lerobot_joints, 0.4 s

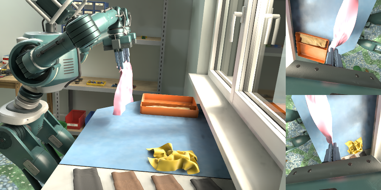R joints 120 32 -85 115 112 -97 -5, 360 -83 1030, 18 1 -98, 98 0 18, 2. L joints 115 34 -79 115 110 -101 -6, 362 97 1030, 18 -1 -98, -98 0 -18, 2. Torso joints 268. Base. Camera 520 -1227 1242, -5 96 -28, 100 7 6
{"right_j1.pos": 120.5, "right_j2.pos": 32.4, "right_j3.pos": -84.7, "right_j4.pos": 114.6, "right_j5.pos": 112.3, "right_j6.pos": -96.8, "right_j7.pos": -5.4, "right_grip.pos": 2, "left_j1.pos": 115.4, "left_j2.pos": 34.2, "left_j3.pos": -79.3, "left_j4.pos": 115.4, "left_j5.pos": 109.9, "left_j6.pos": -101.2, "left_j7.pos": -5.8, "left_grip.pos": 2, "t1.pos": 267.8, "forward.pos": 0.0, "left.pos": 0.0, "turn_left.pos": 0.0}

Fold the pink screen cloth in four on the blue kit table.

{"right_j1.pos": 120.5, "right_j2.pos": 32.4, "right_j3.pos": -84.7, "right_j4.pos": 114.6, "right_j5.pos": 112.3, "right_j6.pos": -96.7, "right_j7.pos": -5.4, "right_grip.pos": 2, "left_j1.pos": 115.5, "left_j2.pos": 34.2, "left_j3.pos": -79.3, "left_j4.pos": 115.4, "left_j5.pos": 109.9, "left_j6.pos": -101.2, "left_j7.pos": -5.8, "left_grip.pos": 1, "t1.pos": 267.8, "forward.pos": 0.0, "left.pos": 0.1, "turn_left.pos": 0.0}
